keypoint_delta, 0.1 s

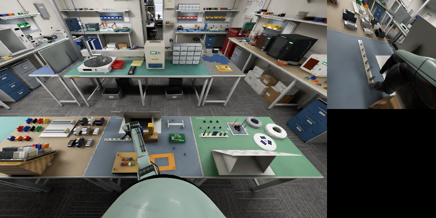R -310 862 530, 0 100 0, -70 0 71, 18, tips 19 30 149, 20 82 150, 8 52 89, -14 48 79. Base. Head 0 45. Camera 933, 0 71 71, 100 0 0

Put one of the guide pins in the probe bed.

R495506498499500504505500497t500505500i500496500m500500500r500500500 B500500500 E500500
